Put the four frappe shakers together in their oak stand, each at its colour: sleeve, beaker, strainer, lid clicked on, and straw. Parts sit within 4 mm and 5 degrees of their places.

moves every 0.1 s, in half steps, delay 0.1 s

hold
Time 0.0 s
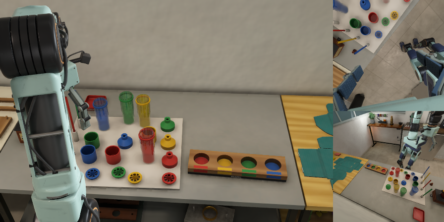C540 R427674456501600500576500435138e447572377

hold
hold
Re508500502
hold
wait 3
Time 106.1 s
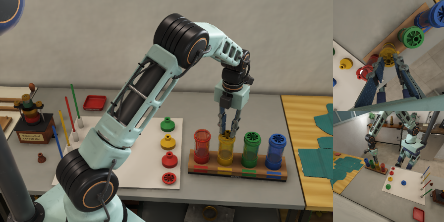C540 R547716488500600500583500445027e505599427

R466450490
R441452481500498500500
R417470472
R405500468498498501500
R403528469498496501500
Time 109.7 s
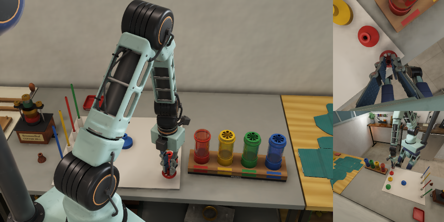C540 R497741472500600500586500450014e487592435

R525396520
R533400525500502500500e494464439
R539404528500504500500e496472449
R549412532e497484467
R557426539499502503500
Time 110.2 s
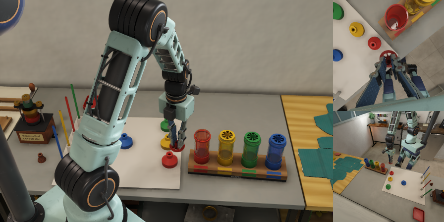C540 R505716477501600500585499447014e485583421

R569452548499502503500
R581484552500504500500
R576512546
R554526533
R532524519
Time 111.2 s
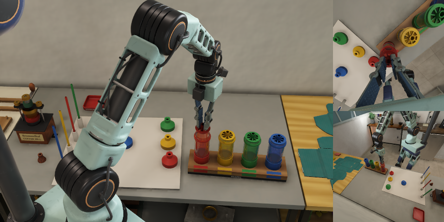C540 R526712491500600500584500445014e495591427

R500530500
R500530500
R500520500
R499514498
R500510500
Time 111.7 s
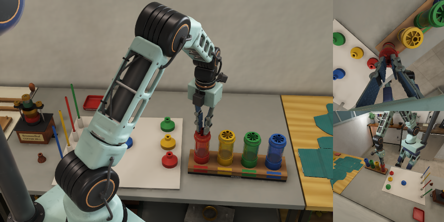C540 R526718491500600500584500445014e496594429

hold
R500502500
hold
hold
R500502500500500500522
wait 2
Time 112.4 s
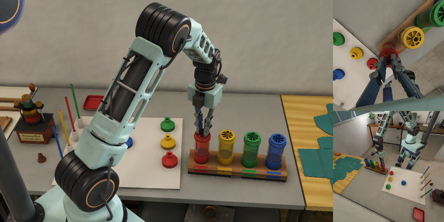C540 R526719491500600500584500445017e497594429

hold
hold
hold
R498492501
R498476501
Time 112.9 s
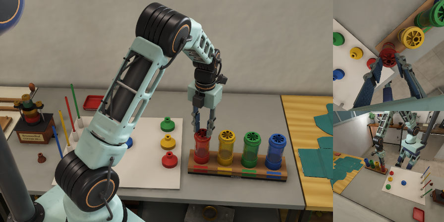C540 R526718491500600500584500445037e496594429

R490456506
R470440513500498500500
R445440521500496500500
R421454527500494500500
R406478534498492501500
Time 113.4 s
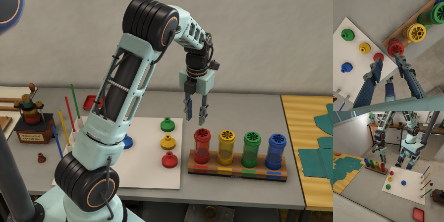C540 R515705495500600501585500447037e488587426

R403502536498492501500
R403520536500492500500
R405530535500492500500
R405538535500490500500
R407542535501490502500
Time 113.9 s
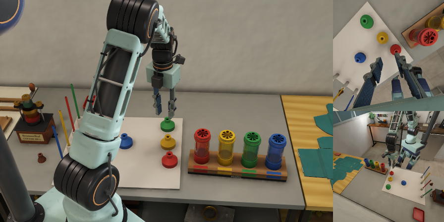C540 R489710505501600500589499455037e480589435

R408544533501490502500
R410546532500490500500
R410550532500492500500
R414556531501492502500e477536548
R424564528501492502500e479544552
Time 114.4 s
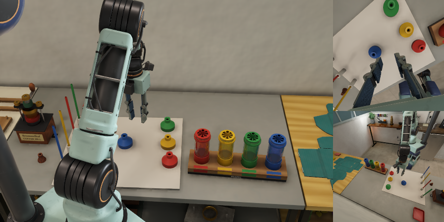C540 R464723514500600500593500462037e472597448

R434576522500494500500e475550552
R452574517503496501500
R473562509503496501500
R493538504
R500518500
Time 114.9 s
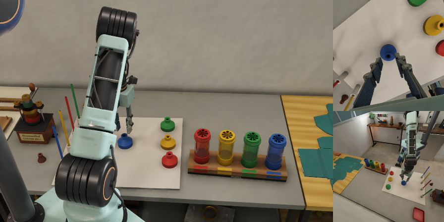C540 R453740518500600500594500466037e467608458

hold
hold
hold
R498518501
R498534501
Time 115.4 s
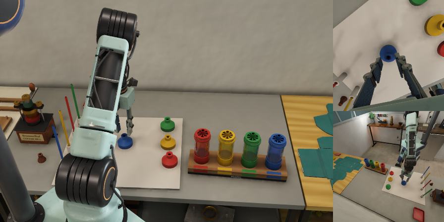C540 R453741518500600500594500466037e467608458

R500536500
R502524499
R502514499
hold
R500500500
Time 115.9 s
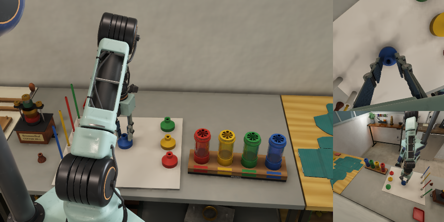C540 R453748518500600500594500466037e467613462

hold
R500500500500500500476
R500500500
hold
hold
hold
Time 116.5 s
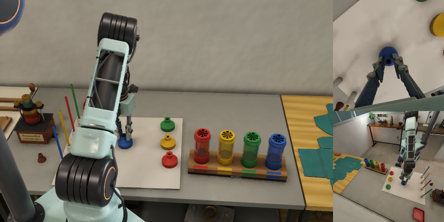C540 R453748518500600500594500466024e467612462

hold
R500496500
R502478499
R508456498
R529432495500502500500
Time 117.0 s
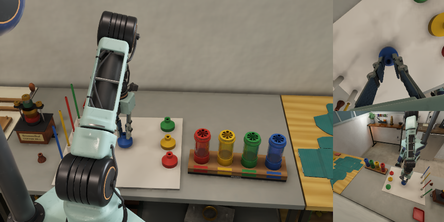C540 R453745518500600500594500466023e467611461

R550420490498504501500
R568420486498506501500
R579430482498506501500
R587440482500506500500
R591444482500506500500
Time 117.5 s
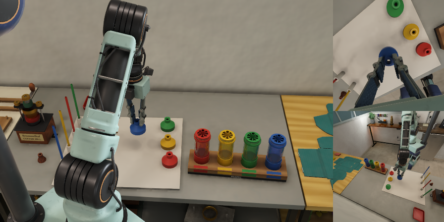C540 R470725514500600500592500462023e474599449

R595450480499508498500
R597454480499508498500
R598458482500508500500
R600458481500508500500
R599460479499508498500
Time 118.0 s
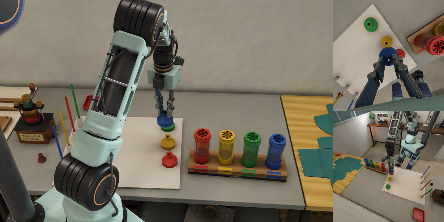C540 R499711508500600501589501455023e485592436

R600460481499508498500
R600462481500508500500e537502476
R602464480500508500500
R602464476500508500500
R598466473500508500500
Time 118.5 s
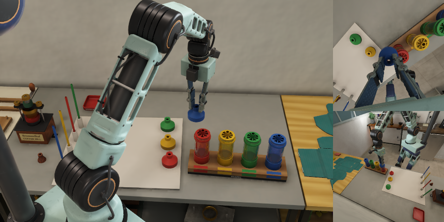C540 R524701502500600500586500449023e493592430

R601468471499508498500
R601472471499508498500
R601476471500508500500
R603476470500508500500
R604482467501508497500
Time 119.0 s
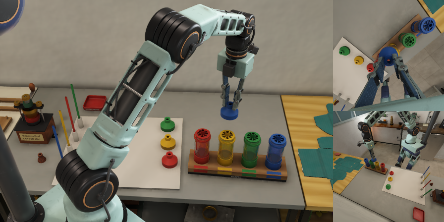C540 R551693494499600500582501442023e502596427

R605488469501508497500
R603498470500506500500
R605512469500506500500
R594536471501506497500
R580552474501504497500
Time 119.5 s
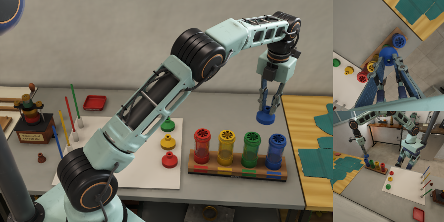C540 R581694484499600500577501437023e517611427

R554556482
R528548493499502498500
R509526499
hold
hold
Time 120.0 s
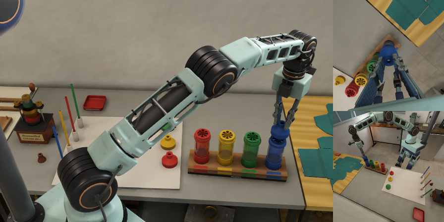C540 R589704482500600500576500435023e522619428

hold
R500518500
R500534500
R500538500
R500528500
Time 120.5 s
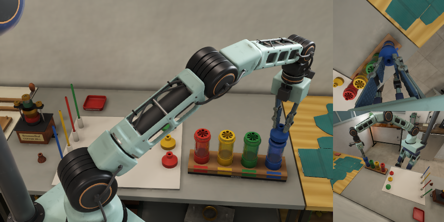C540 R589709482500600500576500435023e523621428

R500522500
R500522500
R500526500
R500530500
R498538501
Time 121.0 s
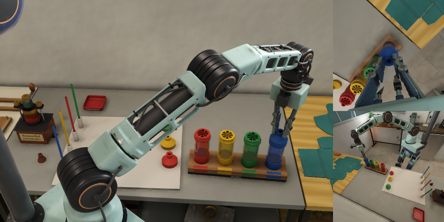C540 R589713482500600500576500435023e523622429

R498546501
R497548499
R499542498
R499524498
R499506498
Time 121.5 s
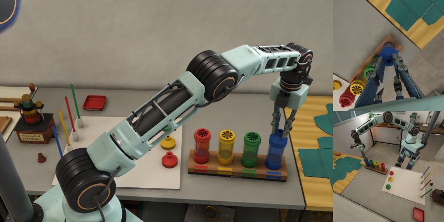C540 R590714482501600501576500435023e524623429

R499504498
R499504498
hold
hold
R497504499498500501513
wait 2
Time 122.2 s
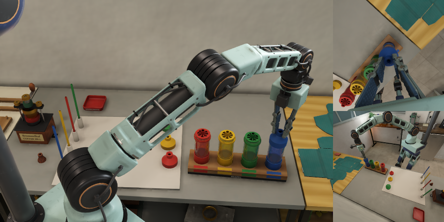C540 R589714482500600500576500435027e523622428

hold
R500498500
hold
R500490500
R500474500
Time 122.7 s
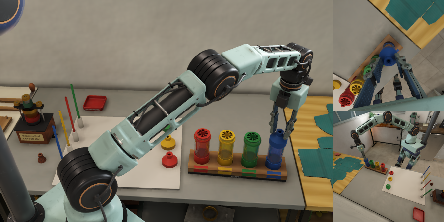C540 R589714482500600500576500435036e523622429

R491454508
R474438520e485470495
R452438533500498500500e475460501
R435452543500496500500
R419474552
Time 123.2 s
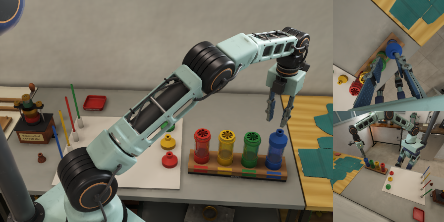C540 R582700487500600500577500436036e517613429

R412494556500496500500
R412510556500496500500
R414518555501496502500
R414524555499494503500
R411528554
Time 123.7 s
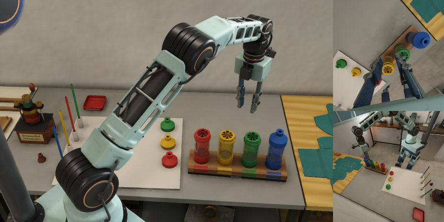C540 R559701502500600500579500439036e507607435

R413532553500496500500
R413532553502494499500
R412532551500494500500
R414532550501496502500
R416532551501496502500
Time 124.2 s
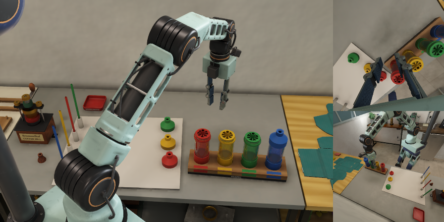C540 R535709517501600500582499443036e499608444

R415534549500494500500
R415538549500494500500
R415542549501496502500
R417548548501496502500e475534537
R423552547500496500500e475538537
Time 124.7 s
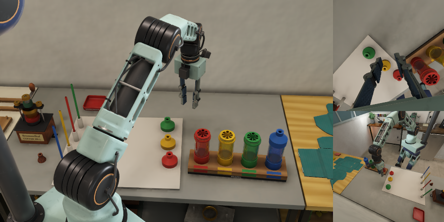C540 R512720531500600500585500447036e490615455

R430560543502496499500
R438572536502496499500
R455572526
R476560514501498502500
R491536505
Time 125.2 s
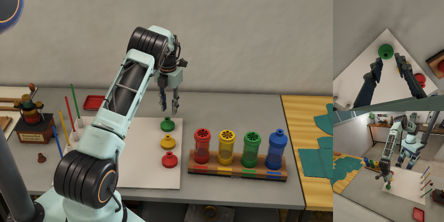C540 R496737540501600499586499450036e484627465

R498516501
hold
hold
hold
R500516500
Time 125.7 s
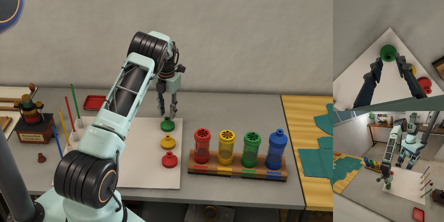C540 R495741541500600500587500450036e484628465

R500532500
R500536500
R501526502
R500514500
hold
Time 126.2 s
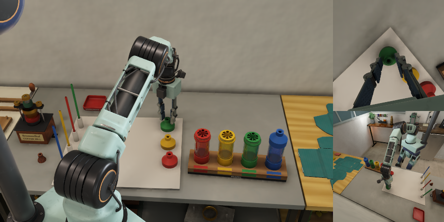C540 R495748541500600500587500450036e485633467

hold
hold
R500500500500500500477
hold
hold
hold
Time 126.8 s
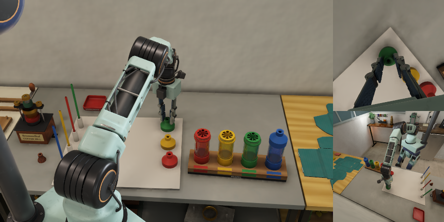C540 R495748541500600500587500450023e485633466

hold
hold
R500496500
R502478499
R507454496500502500500
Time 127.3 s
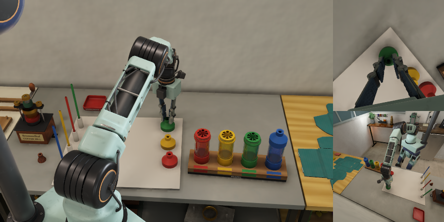C540 R495747541500600500587500450022e485631466

R523430484
R538416471500504500500
R551416461500506500500
R561422453498506501500
R568430449498506501500
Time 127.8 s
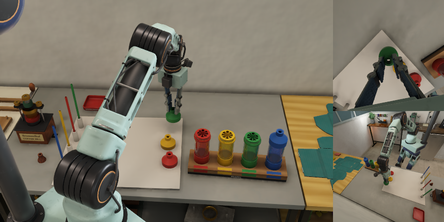C540 R504728534500600501585500447022e489615456

R571436447498508501500
R572442444497508499500
R575444442499508498500
R578446443500508500500
R578446443498508501500e527476452
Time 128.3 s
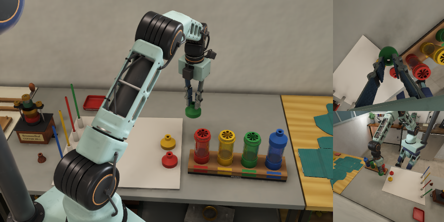C540 R524711519500600501581500441022e495603443

R576450444498508501500
R578450443500508500500
R579452440500508500500
R580458439499506498500
R585470439499506498500
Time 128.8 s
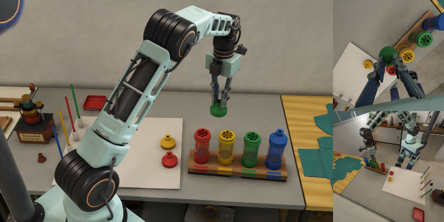C540 R545697502500600501576501435022e501598431

R587484438500506500500
R582514438498506501500
R576538444500506500500
R552548463499504498500
R529540478499502498500
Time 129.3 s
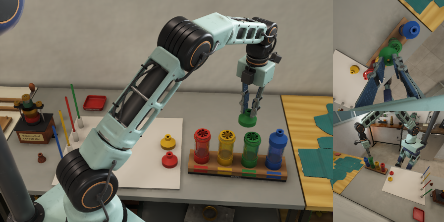C540 R566700486499600500573501431022e510602426

R509524492
R503510498
hold
hold
R498518501
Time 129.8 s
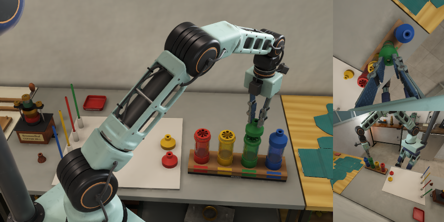C540 R569704485500600500572500431022e511604426

R497534499
R498536501
R500526500
R500522500
R500522500
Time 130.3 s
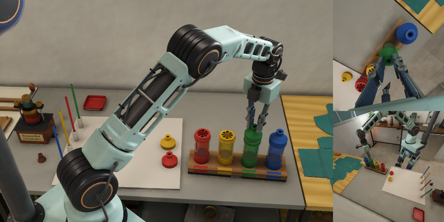C540 R568711485500600500572500431022e513606427

R500524500
R500526500
R500534500
R500542500
R497542499
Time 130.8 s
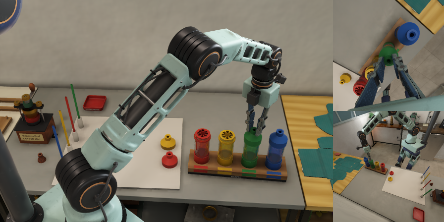C540 R569714485501600500572500431022e514608428

R497538499
R499522498
R499506498
R497502499
hold
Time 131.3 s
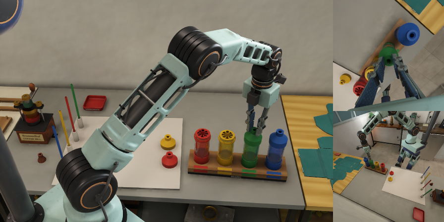C540 R569714485501600500572500431022e513607428

hold
R499502498498500501514
hold
hold
hold
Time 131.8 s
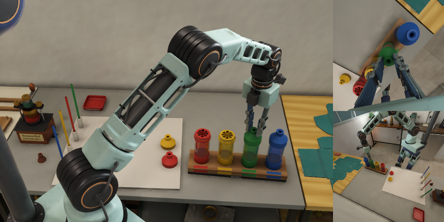C540 R569714485501600500572499431037e513607428

R498490501
R498474501
R488454507
R469440514501498502500
R442442524501496502500e469462490
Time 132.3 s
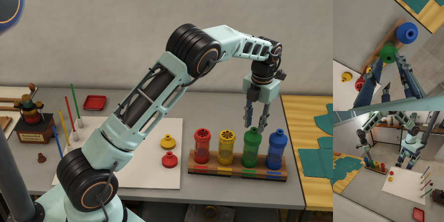C540 R567709485500600500572499431036e511605427

R420458533500494500500e461462497
R405484539500492500500
R401508541500492500500
R403526540498492501500
R405538539498490501500
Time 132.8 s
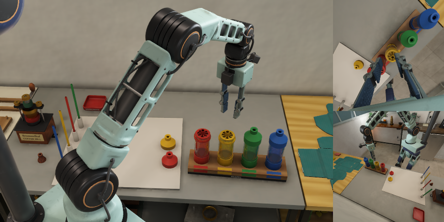C540 R546700494501600501576500435036e501596427

R407544538500490500500
R408546537501492502500
R410550536501492502500
R412554535500490500500
R413558534500490500500
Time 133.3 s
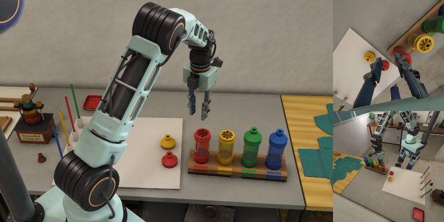C540 R518714506500600500582500443036e492597438

R414564531500492500500
R424572528500494500500
R433582525501494502500
R451580519501494502500
R476566510
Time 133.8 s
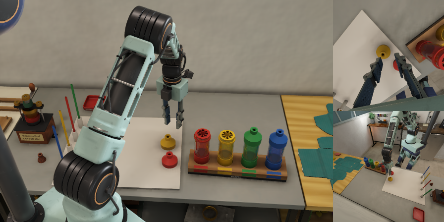C540 R499731514500600500586500448036e487604448

R490542503502498499500
R498518501
hold
hold
R500516500e511512503
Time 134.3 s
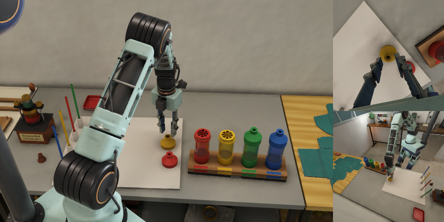C540 R496741515501600500587500450036e487610453

R497534499e512522509
R500536500e505522513
R500524500
R500514500
hold
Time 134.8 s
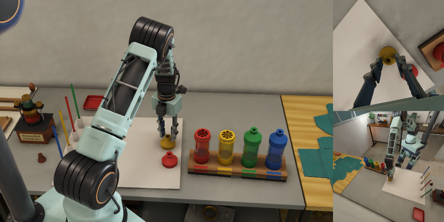C540 R495748515500600500587500450036e488614456

hold
hold
R500500500500500500476
hold
hold
hold
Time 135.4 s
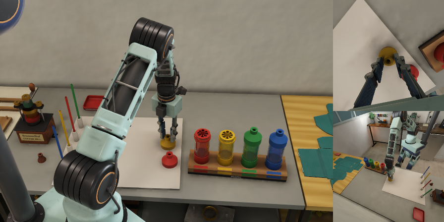C540 R495748515500600500587500450023e488614456

hold
hold
R500488500
R502468499
R508442498
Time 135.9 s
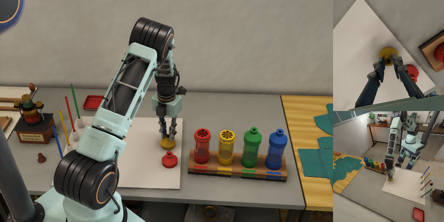C540 R495746515500600500587500450022e488612454

R518420492498502501500
R531406486498504501500
R543406482500504500500
R550412478500504500500
R556414477498506501500
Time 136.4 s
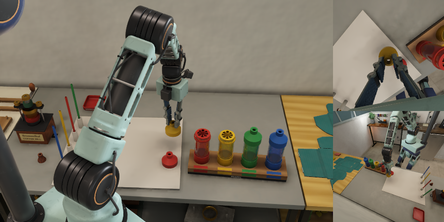C540 R503724512501600501585500448022e489599442

R561418474498506501500
R565424469500504500500
R568430465500504500500
R574434464500506500500
R579448461
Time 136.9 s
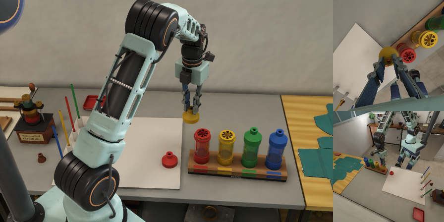C540 R519704504500600501583500444022e491592432

R584466453498504501500
R586490452
R585518451500504500500
R571536459499504498500
R544540472
